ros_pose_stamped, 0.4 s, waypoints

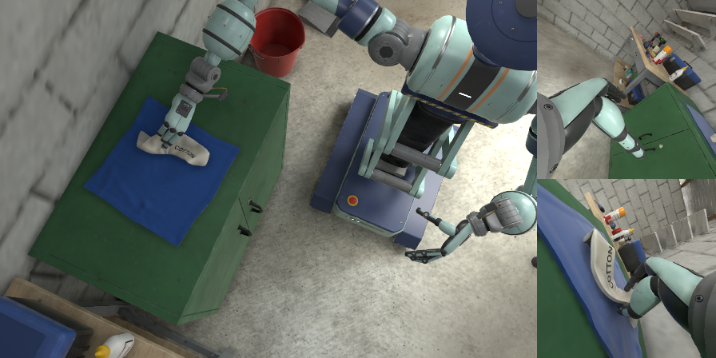R 509 -695 928, 51 -43 -75, 86 24 44, 17, tips 15 25 124, 15 69 125, 6 44 75, -10 40 66. L 479 27 927, 7 -93 -36, -97 -14 19, 96, tips 15 12 123, 21 -106 124, 4 -106 125, -13 -107 122. Camera 784 -255 2058, -24 -11 -96, -40 91 -1
right_pose: {position: {x: 0.5087, y: -0.6948, z: 0.9277}, orientation: {x: 0.615, y: 0.704, z: 0.004, w: 0.356}}
right_gripper: {position: 0.0167}
right_thumb: {thumb_x: 0.0148, thumb_y: 0.0246, thumb_z: 0.1244}
right_index: {index_x: 0.0153, index_y: 0.0691, index_z: 0.1254}
right_middle: {middle_x: 0.0061, middle_y: 0.0435, middle_z: 0.0745}
right_ring: {ring_x: -0.0101, ring_y: 0.0400, ring_z: 0.0659}
left_pose: {position: {x: 0.4793, y: 0.0268, z: 0.9266}, orientation: {x: 0.657, y: -0.499, z: 0.373, w: 0.425}}
left_gripper: {position: 0.0960}
left_thumb: {thumb_x: 0.0150, thumb_y: 0.0120, thumb_z: 0.1231}
left_index: {index_x: 0.0211, index_y: -0.1056, index_z: 0.1242}
left_middle: {middle_x: 0.0040, middle_y: -0.1062, middle_z: 0.1253}
left_ring: {ring_x: -0.0126, ring_y: -0.1069, ring_z: 0.1215}

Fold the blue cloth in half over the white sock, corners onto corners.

right_pose: {position: {x: 0.4935, y: -0.6968, z: 0.9307}, orientation: {x: 0.615, y: 0.704, z: 0.004, w: 0.356}}
right_gripper: {position: 0.0178}
right_thumb: {thumb_x: 0.0150, thumb_y: 0.0242, thumb_z: 0.1245}
right_index: {index_x: 0.0153, index_y: 0.0701, index_z: 0.1254}
right_middle: {middle_x: 0.0061, middle_y: 0.0440, middle_z: 0.0743}
right_ring: {ring_x: -0.0102, ring_y: 0.0400, ring_z: 0.0655}
left_pose: {position: {x: 0.4793, y: 0.0268, z: 0.9266}, orientation: {x: 0.656, y: -0.499, z: 0.374, w: 0.425}}
